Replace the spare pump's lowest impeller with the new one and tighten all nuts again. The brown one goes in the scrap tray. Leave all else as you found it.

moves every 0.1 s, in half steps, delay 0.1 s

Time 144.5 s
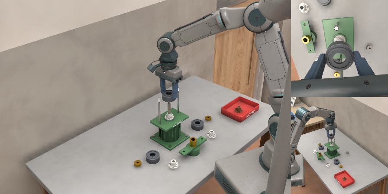C531 R514678554500600500433500574057e588587519

R500542500
R500556500
R500562500
R500562500
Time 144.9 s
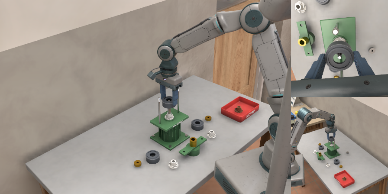C531 R514688554500600499433500574057e586589521

R502560501
R500552500
R500544500
R500532500
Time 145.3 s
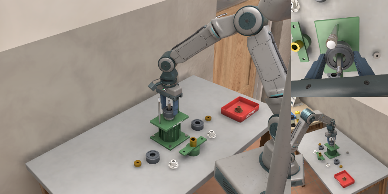C531 R514699554500600500433500574057e582592526

R502522501
R500510500
hold
hold
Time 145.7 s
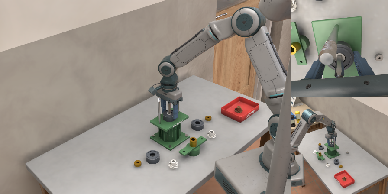C531 R514703554500600500433500574057e581594527

R500502500500498500515
hold
hold
hold
R500484500
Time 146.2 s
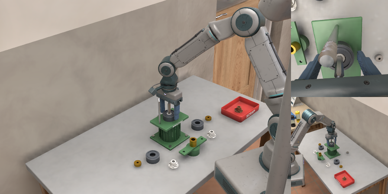C531 R514703554500600500432500573072e581594528

R500458500
R502426499502500501464
R506402500
R515388500
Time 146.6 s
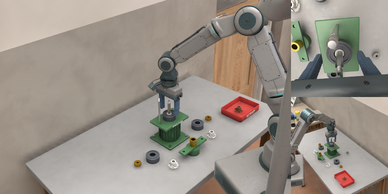C531 R514696554500600500432500574070e583591525

R523386501
R540396499
R561408499
R582440499
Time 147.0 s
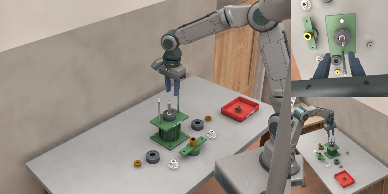C531 R519673554500600501432499573036e592584514

R598484500
R600528501
R594558501
R581578501
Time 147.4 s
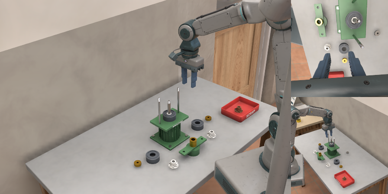C531 R537668554499600500432499574036e601578501

R571592500
R560600501
R552604501
R542606500500502500500
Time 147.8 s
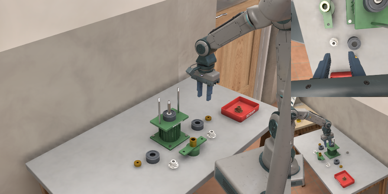C531 R552686553500600500432500574036e603578501

R535608500
R525606499
R516600501
R510582501
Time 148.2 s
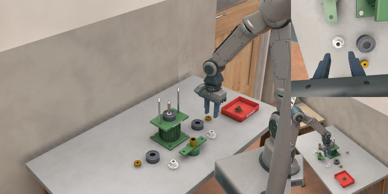C531 R560708553500600500433500574036e601582514

R504562499
R502538499
hold
hold
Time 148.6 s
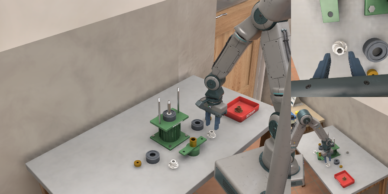C531 R561722553500600500433500574036e597588525

R500498500
R500500500
R500510500
R500528500
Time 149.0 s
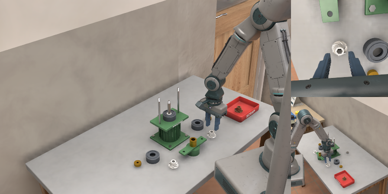C531 R561722553500600500433500574036e597588525

R500538500
R500534500
R500522500
hold
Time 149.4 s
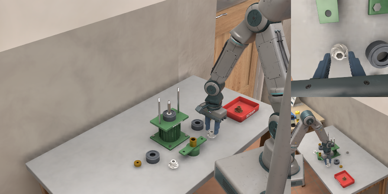C531 R561728553500600500433500574036e593591529

hold
hold
R500500500500500500464
R500500500
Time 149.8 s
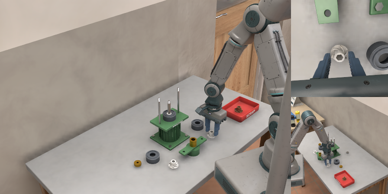C531 R561729553500600500433500574036e592592530

hold
hold
R500486500
R500462500
R498432499
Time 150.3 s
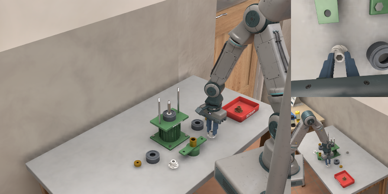C531 R561729553500600500433500574021e593591530

R496408501
R490396499
R484392499
R475394499
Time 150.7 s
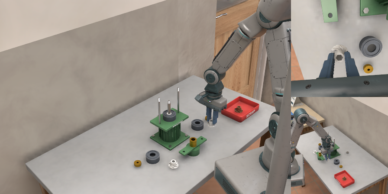C531 R560712553500600500433499574021e601583517

R465398500
R452404500
R442410499
R429420500
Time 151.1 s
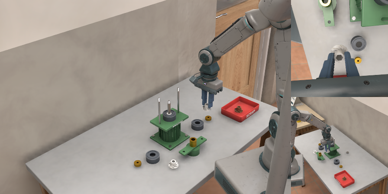C531 R553690553500600500433499574021e603579504

R418434501
R406452501
R398468501
R399484501
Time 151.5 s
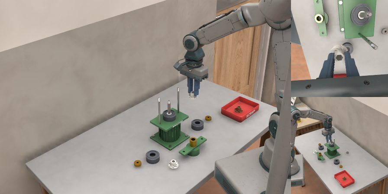C531 R537676553500600500433500574021e600580505

R408500502
R427510501
R448516501
R471514500
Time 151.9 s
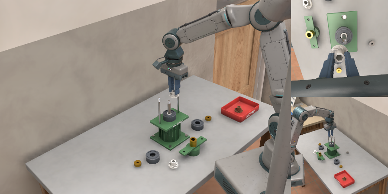C531 R518675554500600500433500574021e591585516

R487508500
hold
hold
hold
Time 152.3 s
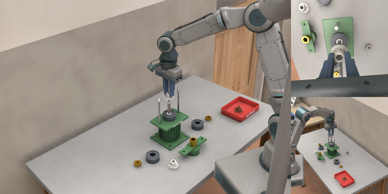C531 R514677554500600500433500574021e588587518

R501502498
R500510500
R500526500
R500542500
R500554500
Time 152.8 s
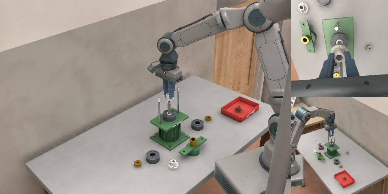C531 R514680554500600500433500574021e587587519

R500560500
R500554500
R500542500
R500530500
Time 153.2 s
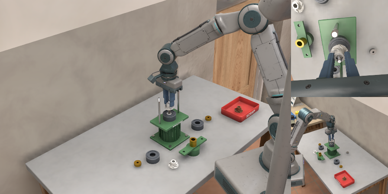C531 R514691554500600500433500574021e585590523

R500522500
R500512500
hold
hold
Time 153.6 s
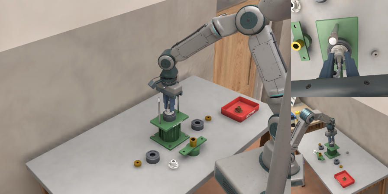C531 R514696554500600500433500574021e583591525

R500502500500500500515
hold
hold
hold
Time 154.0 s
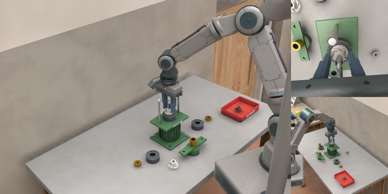C531 R514696554500600500433500574036e583591525

R502484499
R501460498
R499432498500500500536
R497410495
R494398486
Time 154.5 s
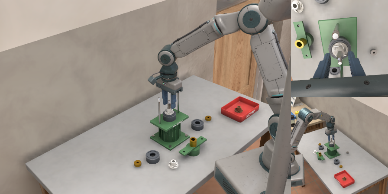C531 R514689554500600500433500574041e585589522

R487394475
R475408457
R466428440
R458466425
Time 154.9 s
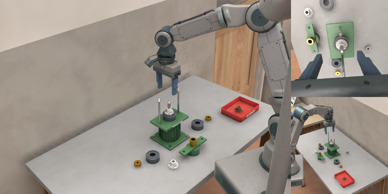C531 R511668549500600500433500574072e588585514

R454508417
R456550424
R463574435
R470590447e460522521
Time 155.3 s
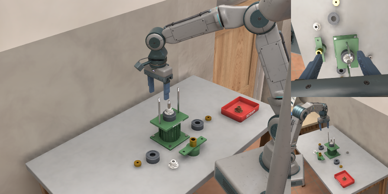C531 R502668533500600500433500574072e584585511

R475596457
R481602467
R483604472
R488606478
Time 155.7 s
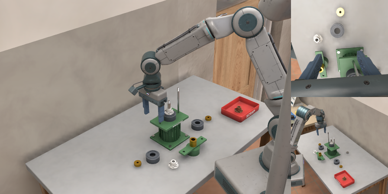C531 R496687524500600500433500574072e575590515

R491606483
R493602488
R496592493
R499576498
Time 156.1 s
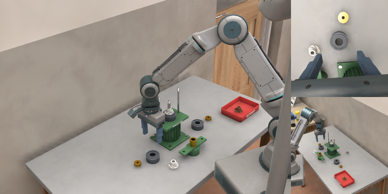C531 R494709520500600500433500574072e564598520

R501556498
R501536498
R500516500
hold
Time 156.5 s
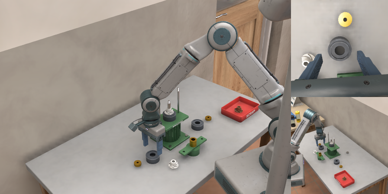C531 R494722519500600500433500574072e558603522

hold
hold
R500514500
R500528500
R500534500
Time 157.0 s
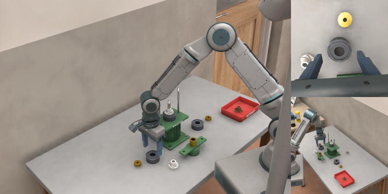C531 R494723519500600500433500574072e558604522

R500528500
R499522502
R500518500
R500510500
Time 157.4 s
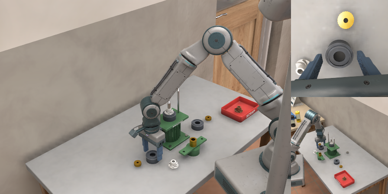C531 R494729519500600500433500574072e555607523

hold
hold
R500498500500500500460
R500500500500500500460
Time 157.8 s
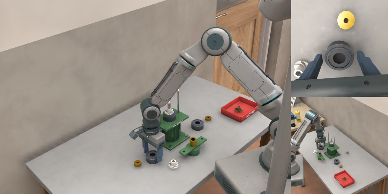C531 R494730519500600500433500574072e554608523

R500500500500500500460
R500500500500500500490
R500494500500500500490
R500472500500500500490
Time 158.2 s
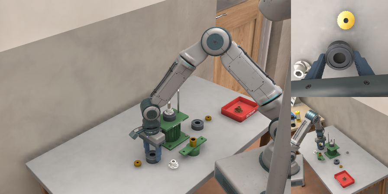C531 R494730519500600500433500574057e554608523

R502444501
R503414503
R504396507
R505386510
